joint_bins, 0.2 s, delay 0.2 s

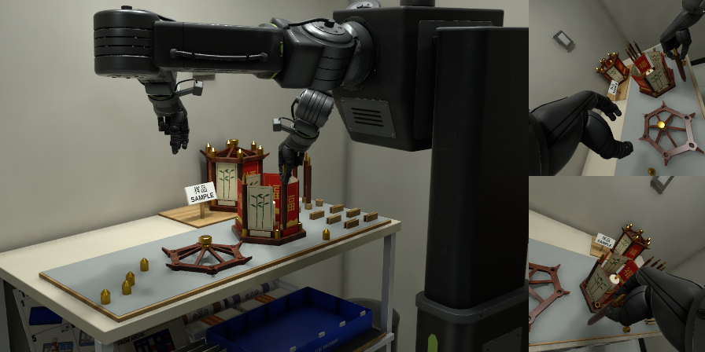R joints 104 2 -125 121 54 -80 152, 400 31 191, 5 13 -99, 94 -35 0, 4, tips 13 27 105, 13 50 106, 6 37 55, -9 34 50, -17 32 47. L joints 117 81 -123 122 91 -45 -1, 449 277 284, 0 -1 -100, -76 65 0, 43, tips 12 -11 104, 20 -67 105, 6 -67 105, -8 -34 55, -18 -33 50. Torso joints 822. Base. Camera -705 883 507, 79 -57 -22, -58 -81 0

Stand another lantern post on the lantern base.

128 128 128 128 128 128 128 0 128 128 128 128 128 128 128 128 128 128 128 128 128 128 128 128 128 128 128 128 128 128 137 128 128 128 128 128 128 128 128 128 128 128 128 128 128 128 128 128 128 128
